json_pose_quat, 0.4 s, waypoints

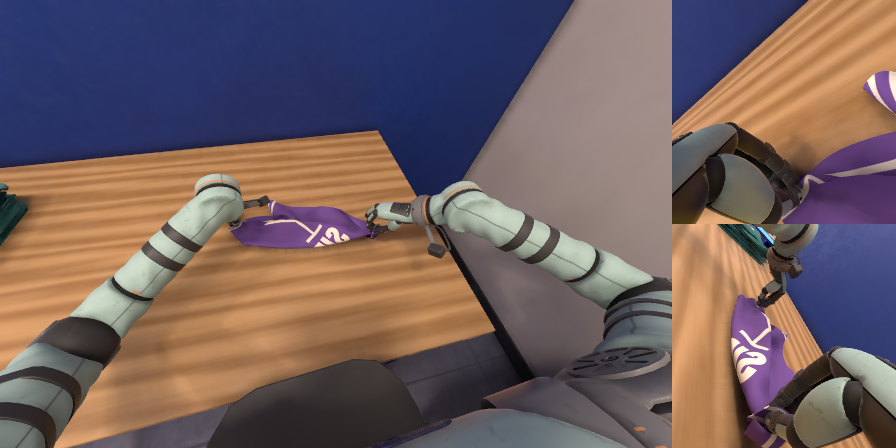R 433 -212 885, 17 19 -97, 64 73 26, 0, tips 13 37 102, 16 47 104, 3 47 104. L 567 120 834, -5 -2 -100, -92 -40 5, 0, tips 14 -38 101, 17 -49 104, 4 -48 103. Base. Head -15 45. Camera 147 -22 1340, 57 -18 -80, -26 -97 4
{"right": {"position": [0.433, -0.212, 0.885], "rotation": [0.046, 0.350, 0.928, 0.122], "gripper": 0.000, "thumb": [0.013, 0.037, 0.102], "index": [0.016, 0.047, 0.104], "middle": [0.003, 0.047, 0.104]}, "left": {"position": [0.567, 0.120, 0.834], "rotation": [0.019, 0.836, -0.548, -0.015], "gripper": 0.000, "thumb": [0.014, -0.038, 0.101], "index": [0.017, -0.049, 0.104], "middle": [0.004, -0.048, 0.103]}, "base": [0.000, 0.000, 0.000], "head": [-0.262, 0.786]}

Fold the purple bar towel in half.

{"right": {"rotation": [0.046, 0.350, 0.928, 0.121], "thumb": [0.015, 0.053, 0.094], "index": [0.016, 0.034, 0.099], "middle": [0.004, 0.041, 0.101]}, "left": {"position": [0.565, 0.119, 0.834], "rotation": [0.019, 0.836, -0.548, -0.016], "thumb": [0.015, -0.049, 0.096], "index": [0.017, -0.036, 0.100], "middle": [0.004, -0.044, 0.103]}, "head": [-0.260, 0.785]}
